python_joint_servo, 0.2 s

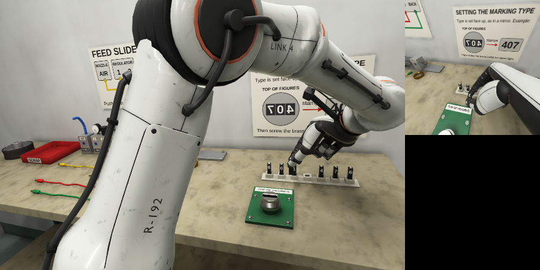R joints 47 21 96 39 68 -70, 604 -279 995, 15 55 -82, 97 -25 1, 0, tips 22 53 176, 23 81 177, 9 63 90, -14 60 80, -31 59 73. Torso joints 445. Base. Camera -80 -171 1331, 92 20 -33, 18 -98 -11
arm.servo_j([0.826, 0.369, 1.676, 0.673, 1.180, -1.215])
arm.gripper.move(0.000)
arm.move_thumb(0.022, 0.053, 0.176)
arm.move_index(0.023, 0.081, 0.177)
arm.move_middle(0.009, 0.063, 0.090)
arm.move_ring(-0.014, 0.060, 0.080)
arm.move_little(-0.031, 0.059, 0.073)
torso.move(0.445)
base.move(0.000, 0.000, 0.000)

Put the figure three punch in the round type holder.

arm.servo_j([0.839, 0.252, 1.840, 0.688, 1.176, -1.264])
arm.move_thumb(0.023, 0.068, 0.171)
arm.move_index(0.026, 0.066, 0.172)
arm.move_middle(0.009, 0.064, 0.089)
arm.move_ring(-0.015, 0.060, 0.080)
arm.move_little(-0.031, 0.060, 0.072)
